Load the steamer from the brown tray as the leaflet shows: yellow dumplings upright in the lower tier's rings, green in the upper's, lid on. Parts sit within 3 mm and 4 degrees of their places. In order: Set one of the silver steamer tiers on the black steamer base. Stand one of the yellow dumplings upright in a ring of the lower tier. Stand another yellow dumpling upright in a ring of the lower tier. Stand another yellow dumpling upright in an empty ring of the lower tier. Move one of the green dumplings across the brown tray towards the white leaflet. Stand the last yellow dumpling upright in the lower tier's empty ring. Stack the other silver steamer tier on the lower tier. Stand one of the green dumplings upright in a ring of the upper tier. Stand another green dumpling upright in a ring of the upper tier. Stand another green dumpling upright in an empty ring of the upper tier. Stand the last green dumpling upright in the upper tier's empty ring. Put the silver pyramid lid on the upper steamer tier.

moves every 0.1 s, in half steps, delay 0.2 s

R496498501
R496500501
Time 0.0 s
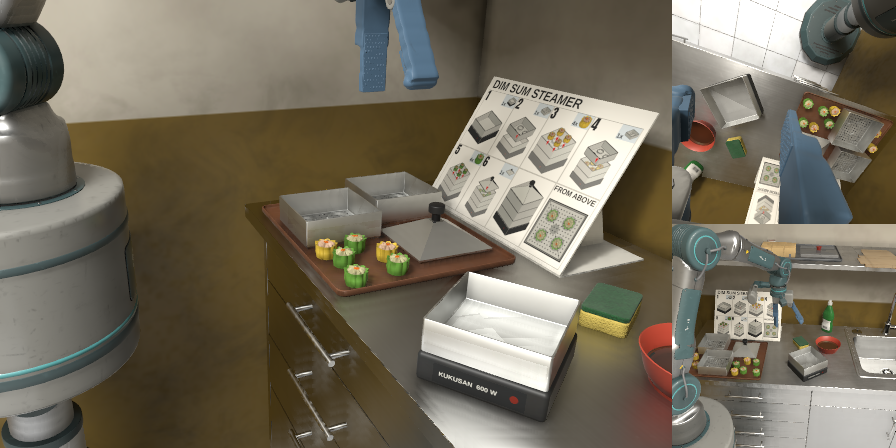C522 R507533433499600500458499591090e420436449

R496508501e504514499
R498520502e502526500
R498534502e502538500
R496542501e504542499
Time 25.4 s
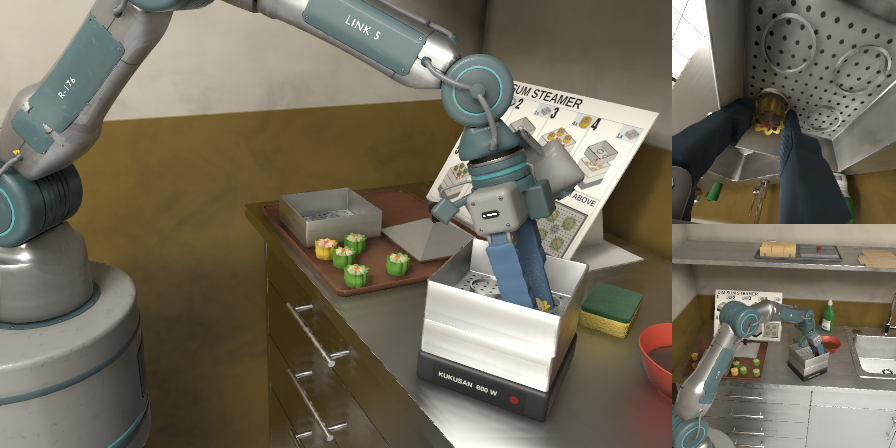C522 R554590401532592479553500585035e447498438

R496502501509500512500
R500502500510502516500
R502500502509500514503
R501498504506500509500
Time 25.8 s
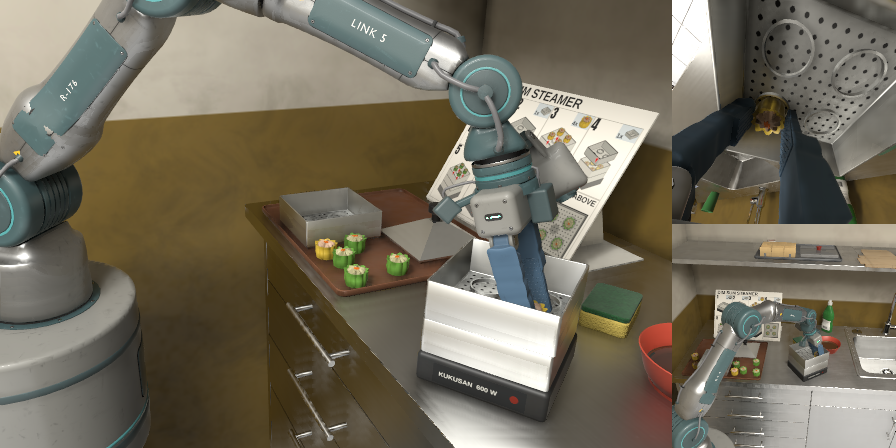C522 R554591401525595484553500585035e450501437

R498498502503500503506
hold
R498496502
hold
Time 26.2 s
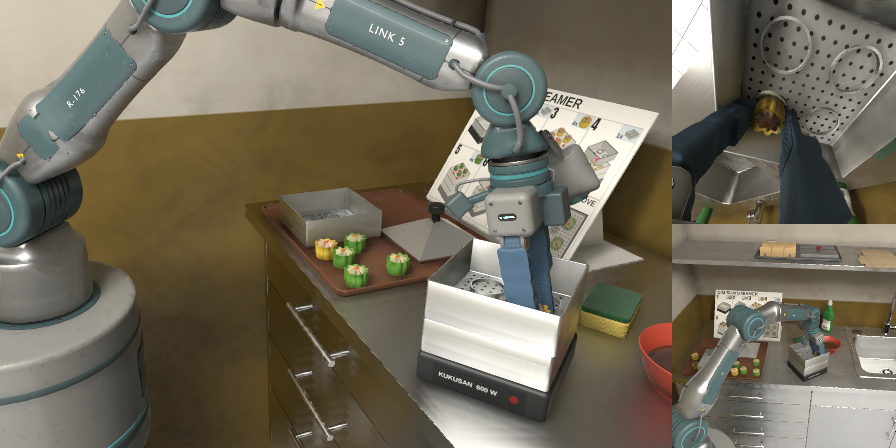C522 R554591401521597487553500585035e452504436

R498498502
hold
hold
hold
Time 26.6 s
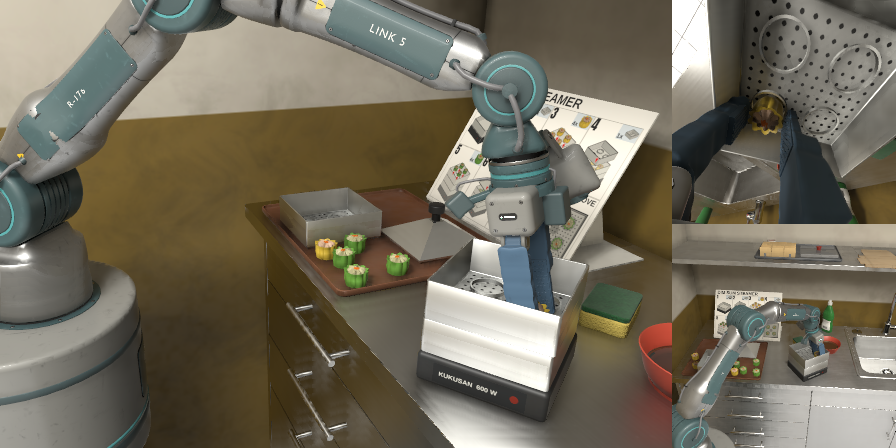C522 R555591402521597487553500585041e453504436

hold
hold
R496494501
hold
hold
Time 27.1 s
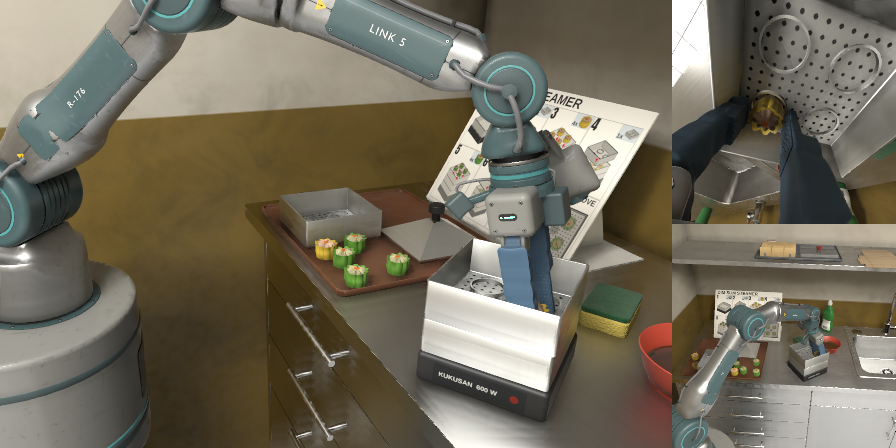C522 R555591402521597487553500585041e452504436

hold
R496476501
R496452501
R497436503
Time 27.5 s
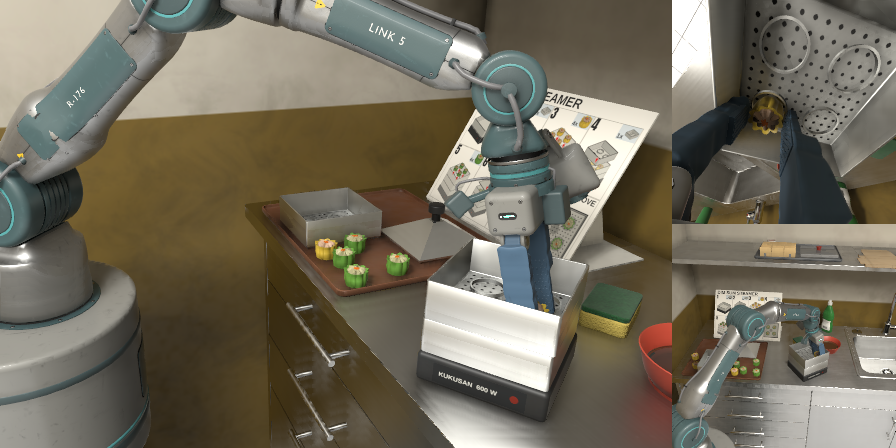C522 R555589401521597487553500585041e452503436

R495438507500500500506
R484452530500502500500
R471466555500506498500
R458480581500510498500
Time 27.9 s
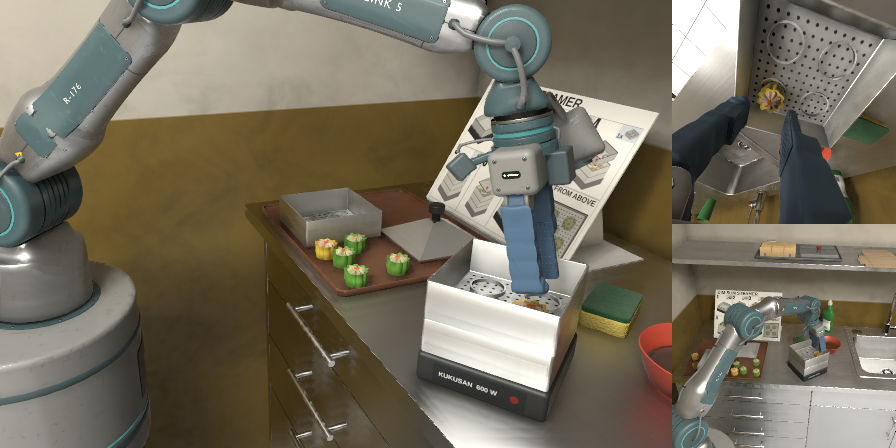C522 R554578404521597487554500584047e449500438

R452490597500512500500
R449496601500512500500
R449498603500510500500
R449498601500510500500
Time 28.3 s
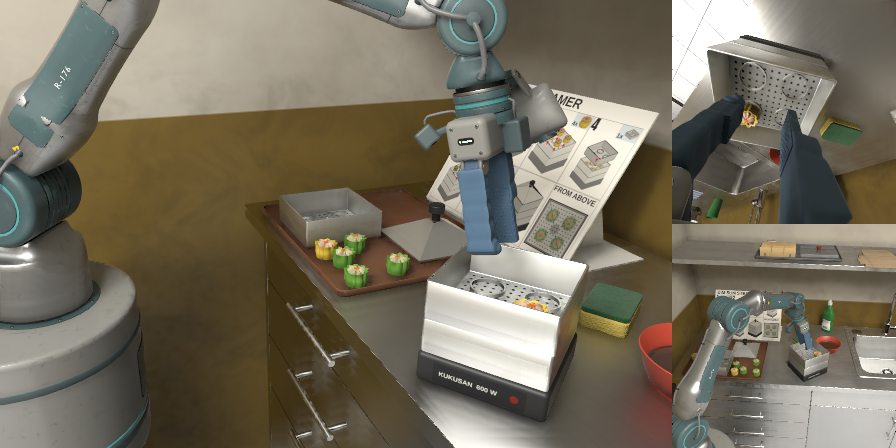C522 R546576420521596484560500580047e442493445

R449498603500512502500
R447500604500512502500
R447502604500512500500
R447502602500510500500
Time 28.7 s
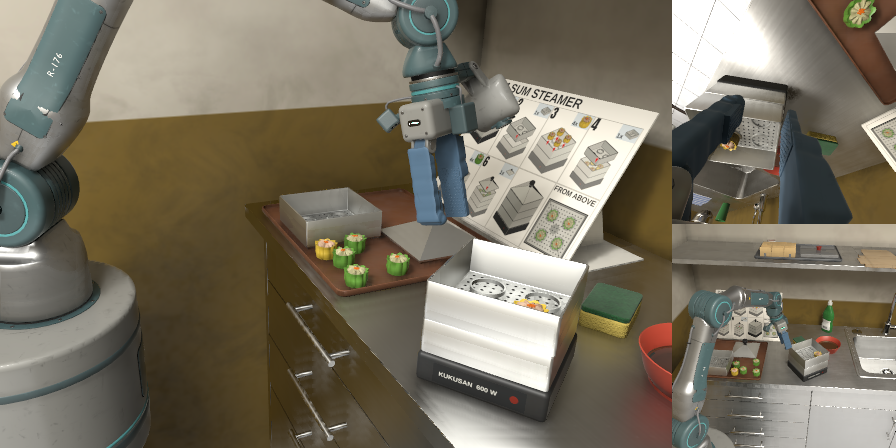C522 R534576444520596481567501574047e430485456

R449504601500510500500
R449508601502512500500
R449512603502512502500
R449512601500512502500
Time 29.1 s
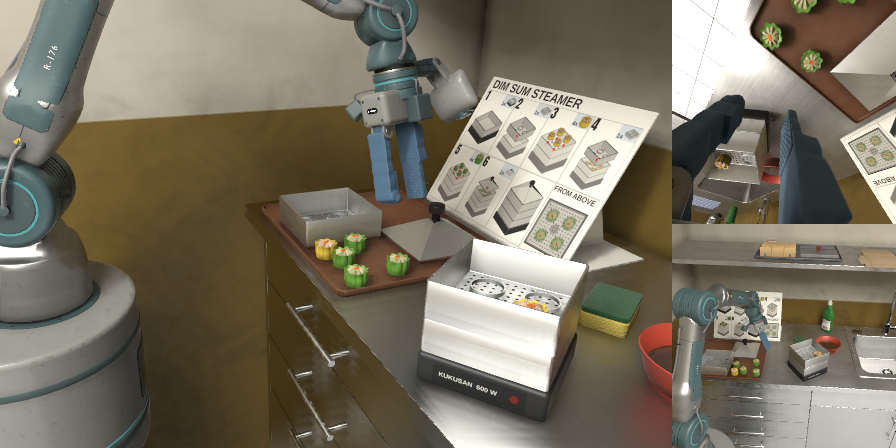C522 R524577463519596479572501569047e424482462

R449516601500510500500
R449518601502510500500
R448520599502510500500
R450522599500512502500
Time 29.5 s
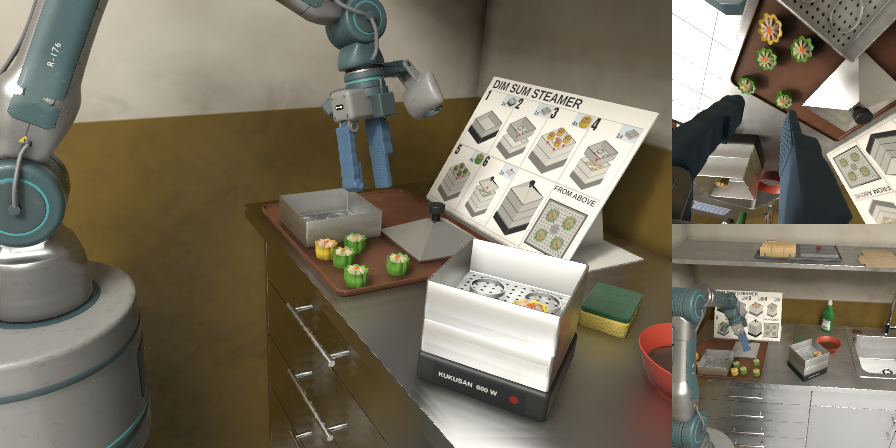C522 R514581484518596477578500563047e420481469

R450524599500512502500
R452526599500510500500
R450526599502510500500
R450528599502510502500
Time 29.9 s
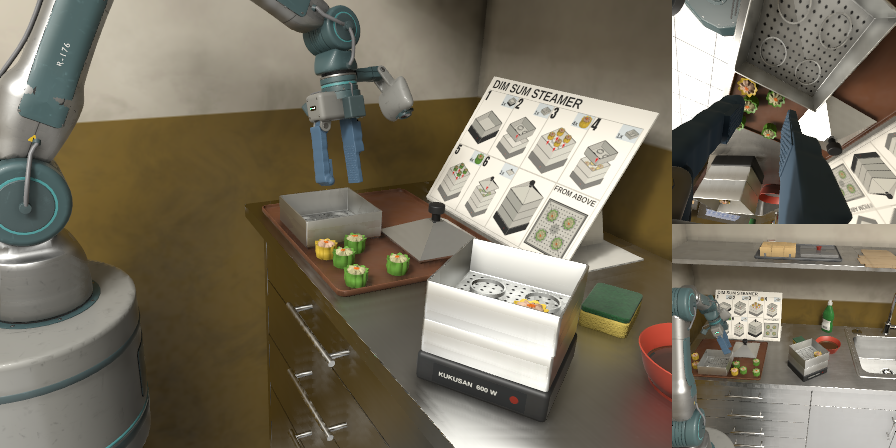C522 R502586508516595475583501555047e419483479

R452526599502512502500
R452528597500512500500
R453526592500510500500
R461520574502508500500
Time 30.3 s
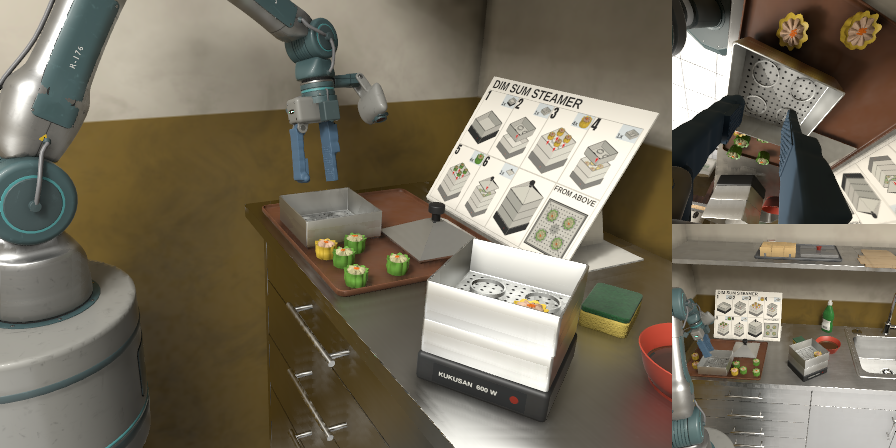C522 R493592526514595474587501548047e420485487

R472514551502506502500
R485506526
hold
hold
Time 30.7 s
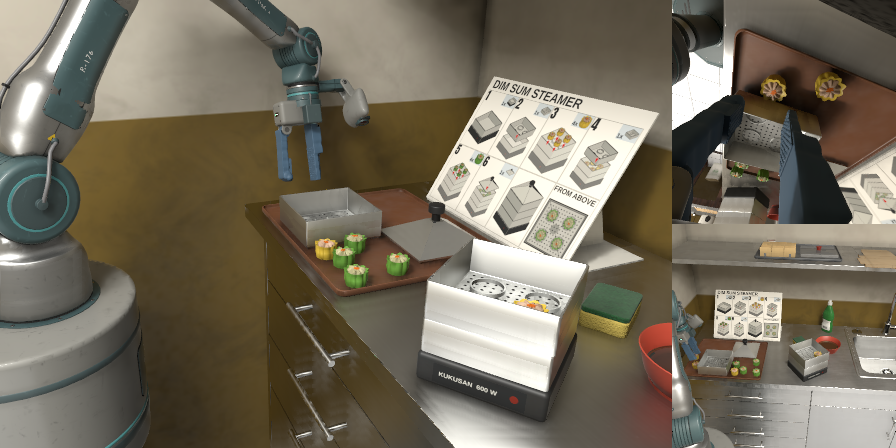C522 R485596541512595473590501544047e420490497

hold
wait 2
R501498496
R501498494
R501498494
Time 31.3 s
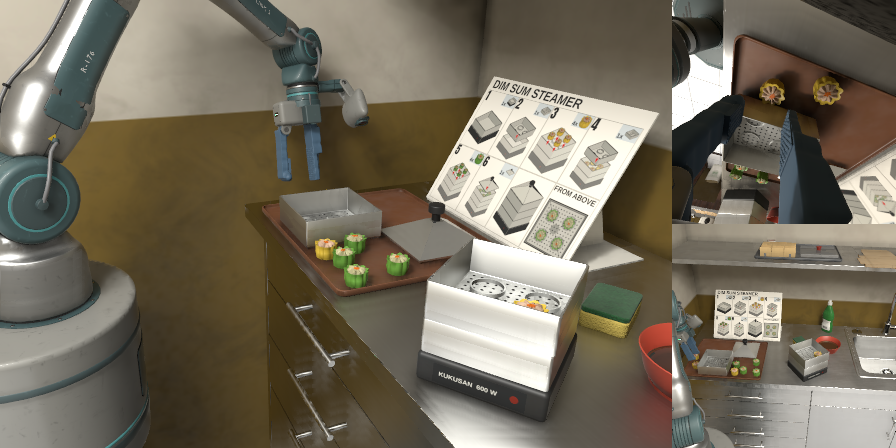C522 R485596541512596473590501544047e421490497

hold
hold
R499518496
R499542496500500498500
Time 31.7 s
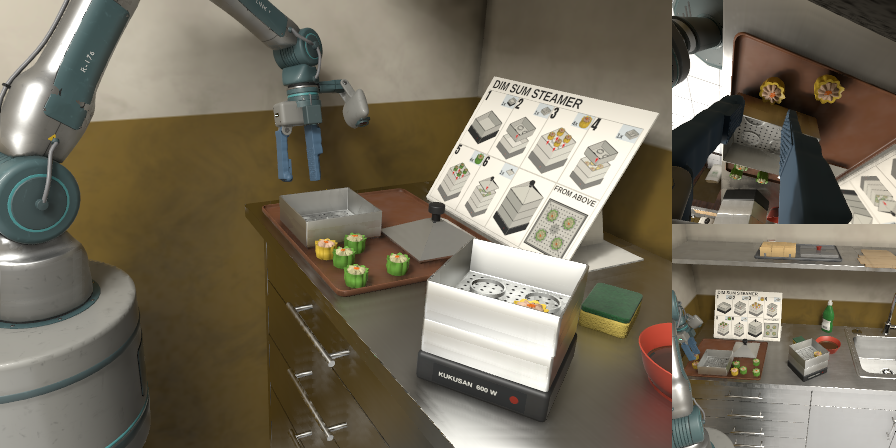C522 R486596541512596473590501544047e421490497

R499558496
R497560497
R499546496
R499526496
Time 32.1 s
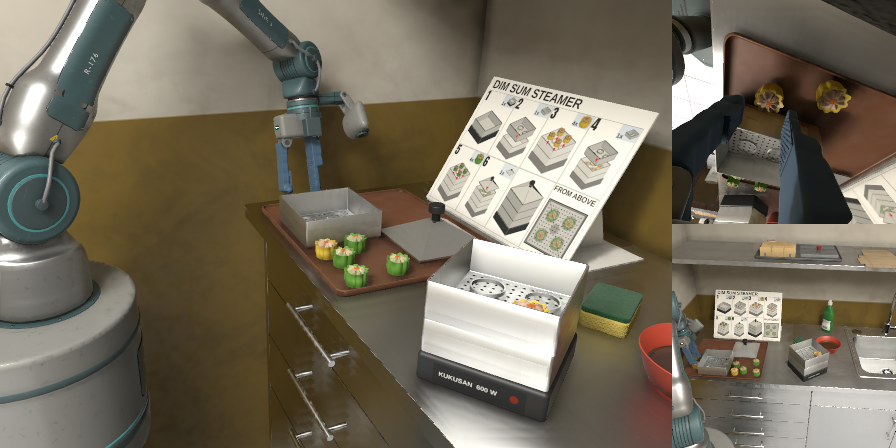C522 R486604541513595473590500544047e423492499

R498508498
R498500498
R500498498
R500498498500500500488
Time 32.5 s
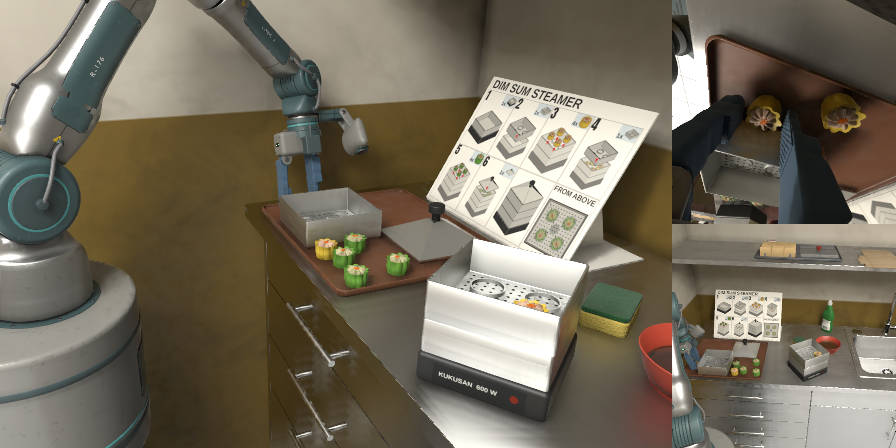C522 R486611541513595473590500544047e425494501

hold
hold
hold
R499494496
R499480496
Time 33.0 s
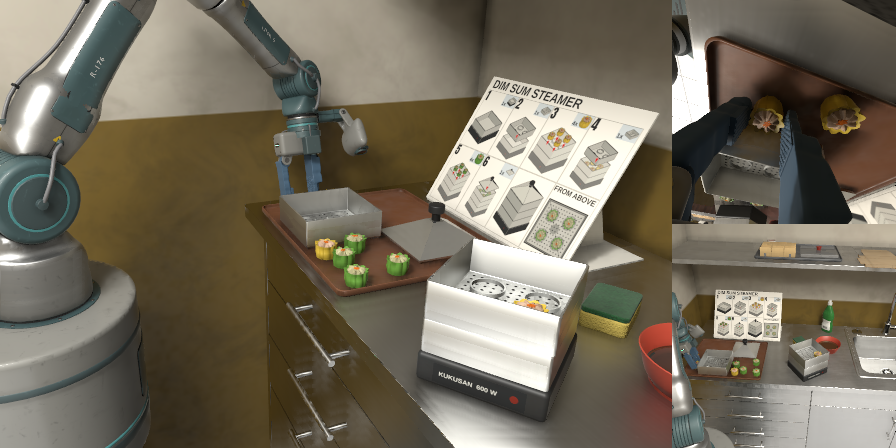C522 R486611541513595473590500544035e425494502

R499464496
R500454498
R500456498
R500472498
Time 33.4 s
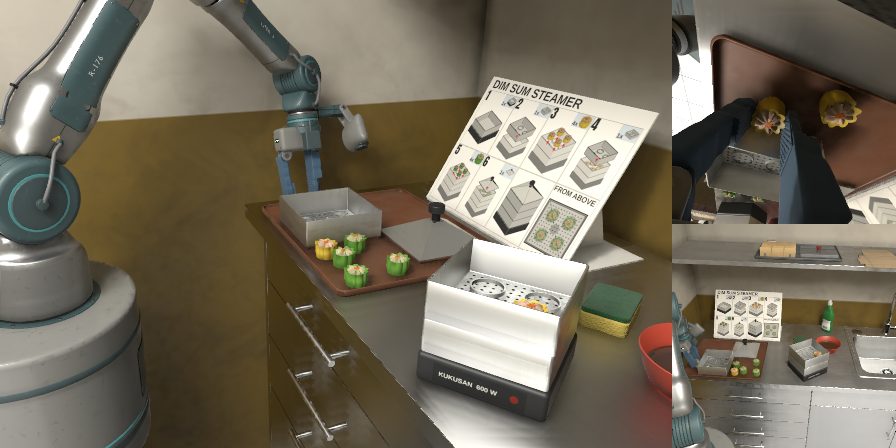C522 R486608541513595473590500544035e424493500

hold
hold
hold
R499476494
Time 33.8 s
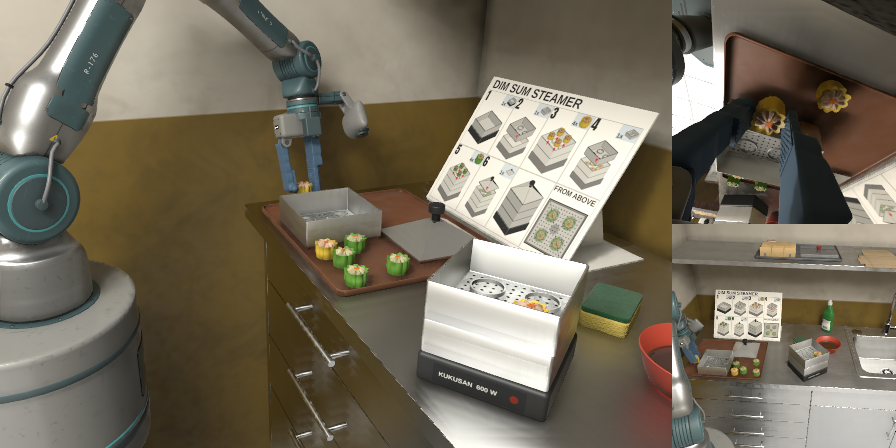C522 R486602541513595473590500544035e422491499

R502450491
R508428482500498500500
R514422470
R523420456500496500500
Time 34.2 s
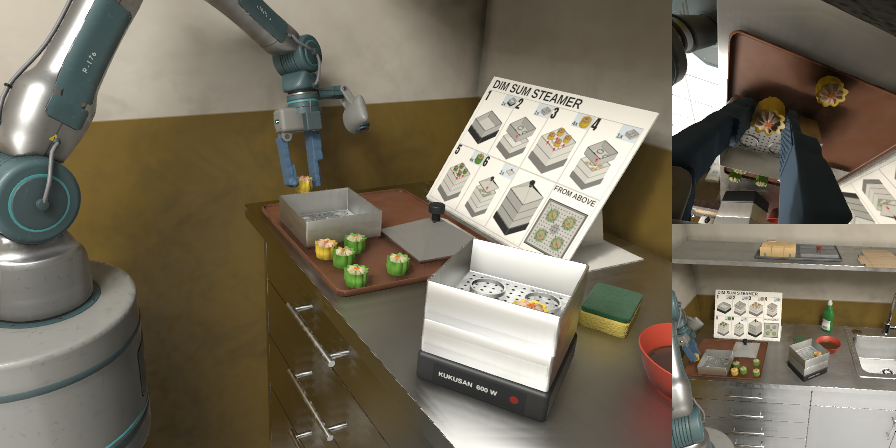C522 R486596540513595473590500544035e420489495

R533424444498492500500
R542432429498490498500
R547440418498490498500
R550450409498490498500
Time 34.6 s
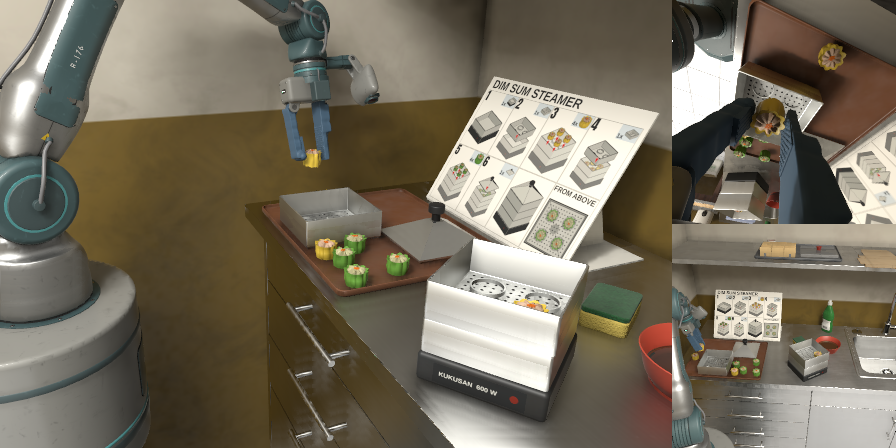C522 R492580530514595473588501548035e417484486

R553458406495490497500
R555466404495488497500
R557472404495488497500
R558478401497488497500
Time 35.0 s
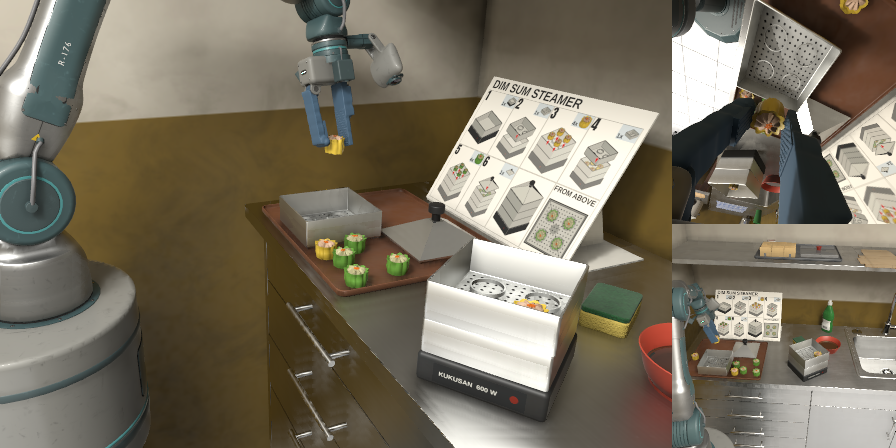C522 R502571514517595473584501554035e417482480

R558484401497488497500
R558490401497488497500
R556496402495488497500
R556502402495488497500
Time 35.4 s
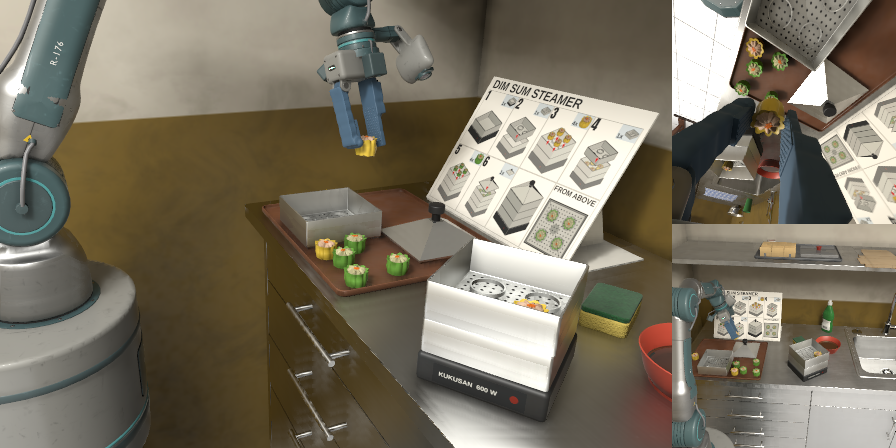C522 R515567494520594473579500561035e418481473

R558506401497488497500
R558508401497488497500
R557510404497488497500
R557512404495488497500
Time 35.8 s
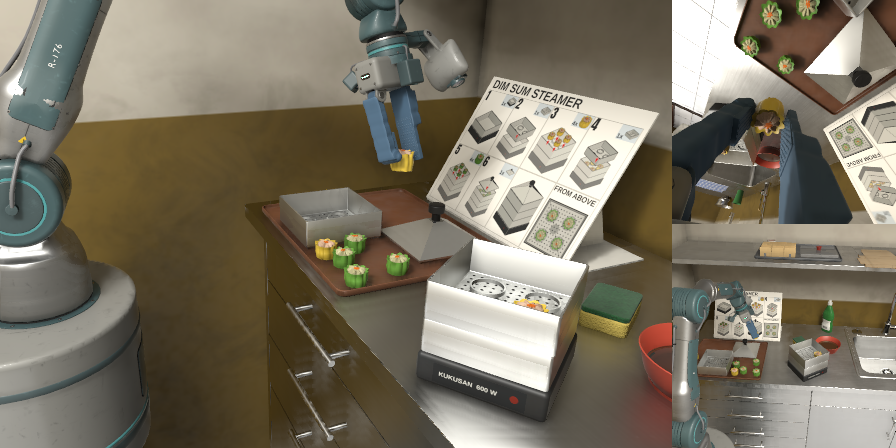C522 R529567470524593474572500569035e425483465

R557512404495488497500
R557512404497488497500
R557510406497488495500
R557510404497488495500
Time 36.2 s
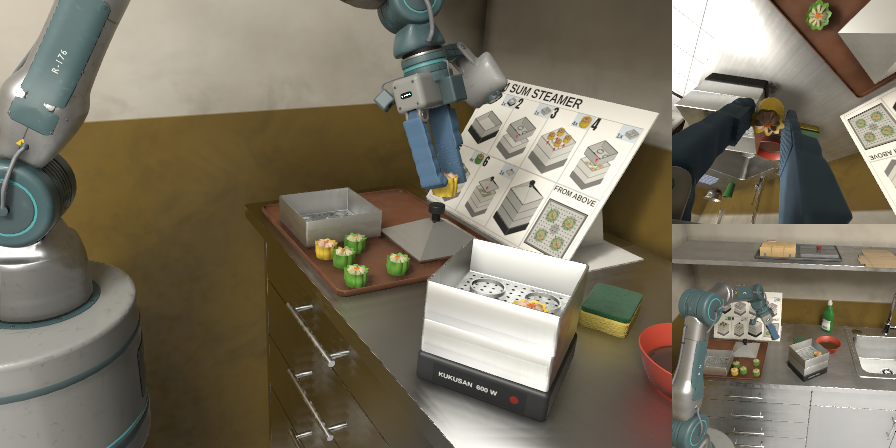C522 R540570452527593474567501574035e431485461

R557512406497488497500
R557512406497488497500
R554510410497488497500
R543506425497490497500
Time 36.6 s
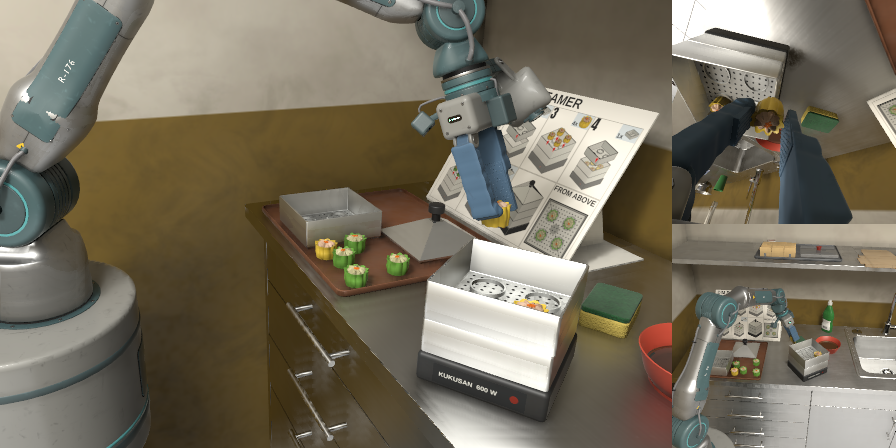C522 R554573429532592476559501581035e443493451

R529504446499494496500
R515500474
hold
hold
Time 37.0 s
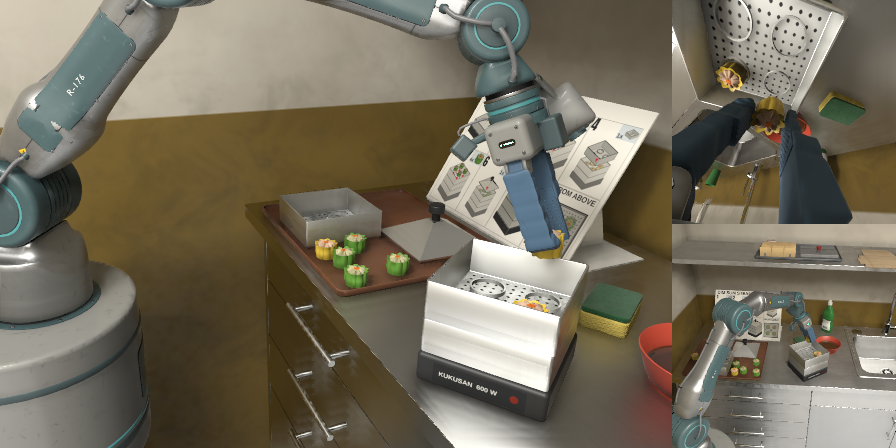C522 R563575415534591478554500584035e448498445

R497498503
hold
hold
R497496503
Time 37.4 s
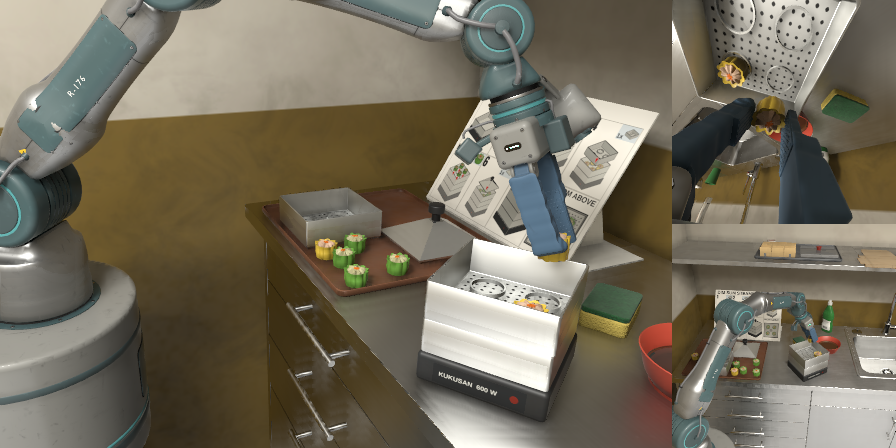C522 R563575415535591478554500584035e449498445

R495496505
hold
hold
hold
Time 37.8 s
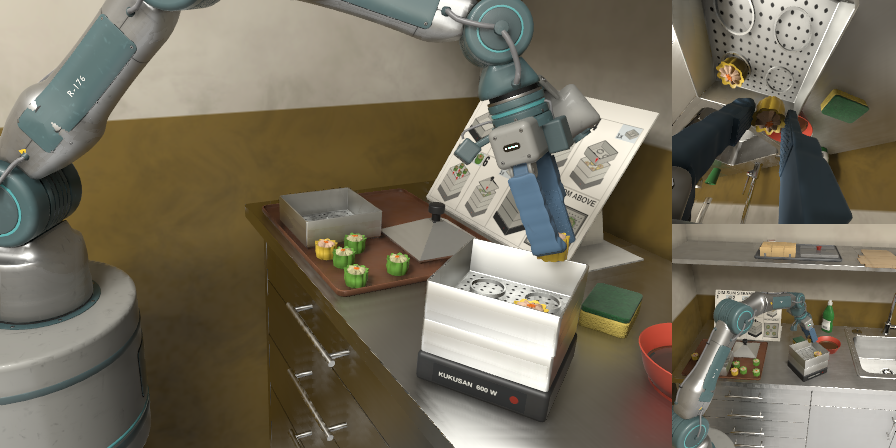C522 R563575415535591478554500584035e448498445

R498512498
R496530499
R496546499
R496550501
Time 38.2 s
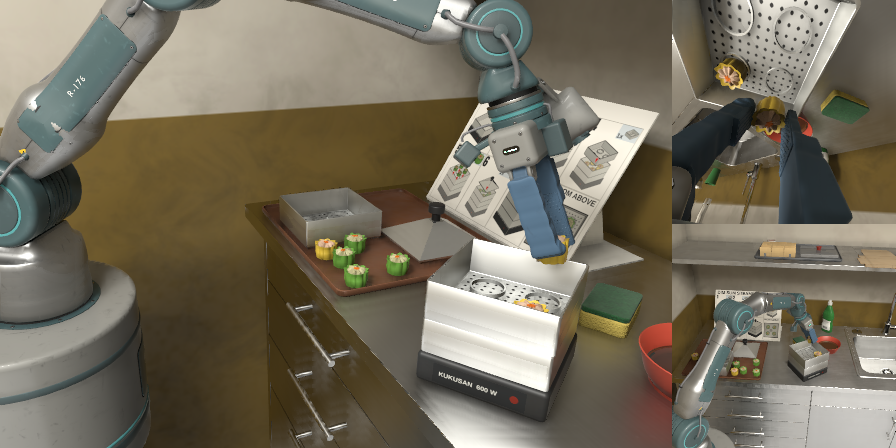C522 R563578415535591478554500584035e449498445

R496542501
R496530501
R496518501
R496512501
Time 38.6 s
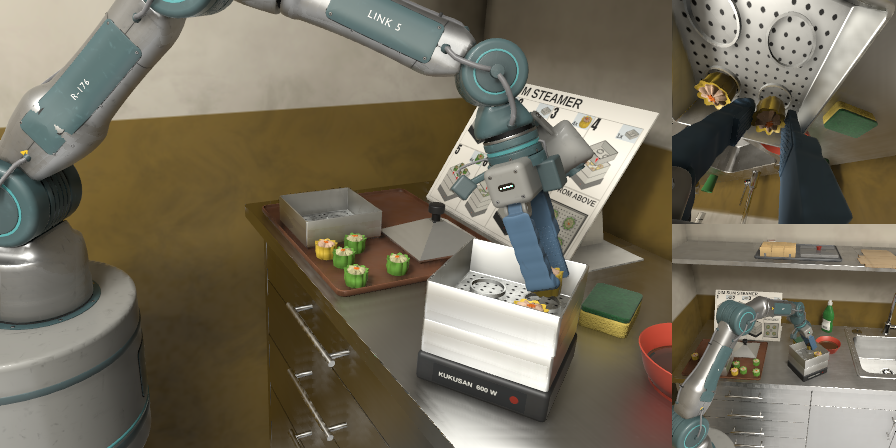C522 R563587415535591478554500584035e450500445

R495504503
R493500504500498500500
R495500503504498507500
R496502501509500514500
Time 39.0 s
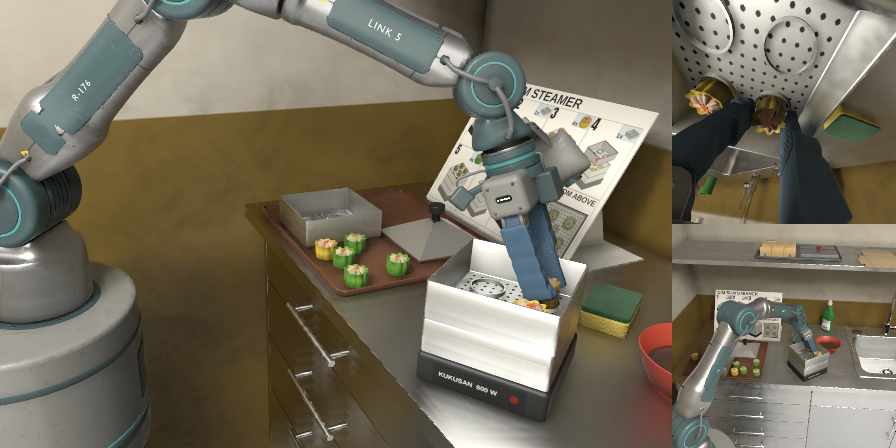C522 R563590415535591478554500584035e451500445

R502502502510500516500
R502500502509500512500
R500498502506500507500
R498498500503500503509
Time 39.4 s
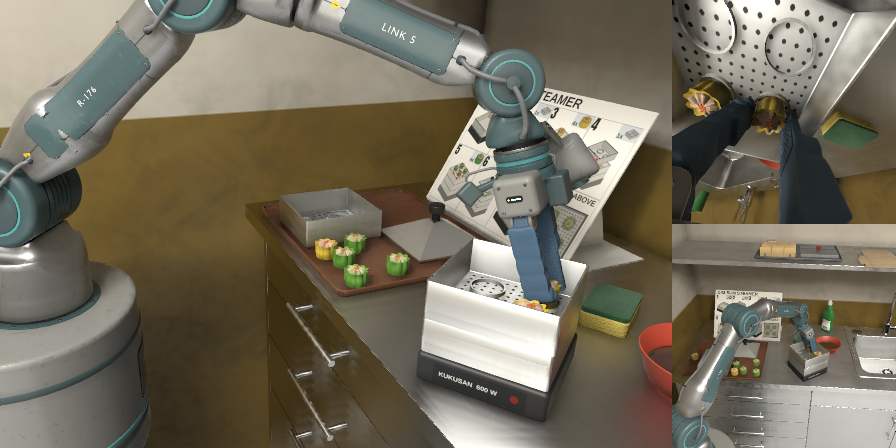C522 R563591415525595484553500585035e456505443

hold
R498496502
hold
hold
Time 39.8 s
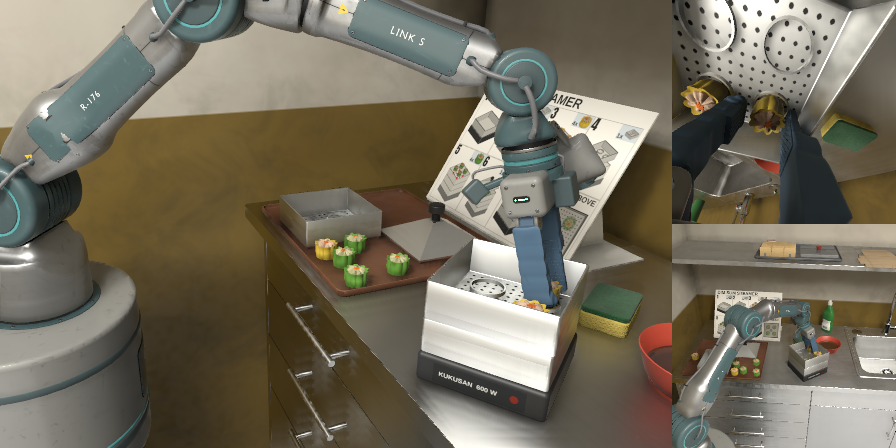C522 R563591415524596485553500585044e457506442

R497498503
hold
hold
hold
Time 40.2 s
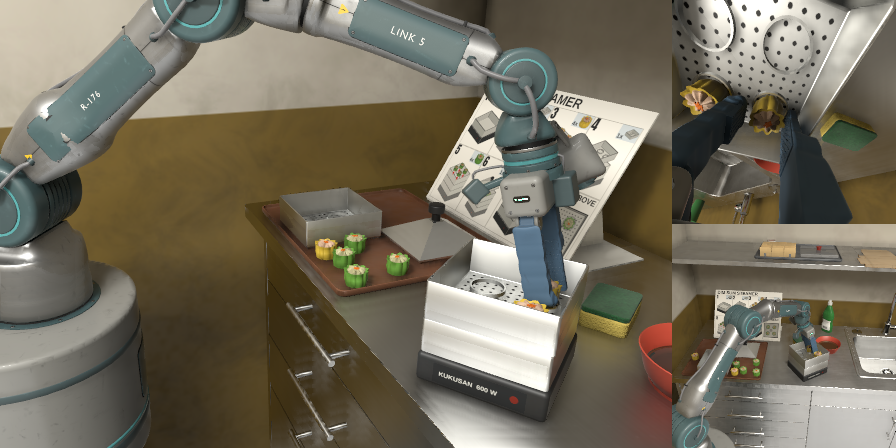C522 R563591415524596485553500585044e457506442

R496476501
R496452501
R496432501
R493428506500502500503
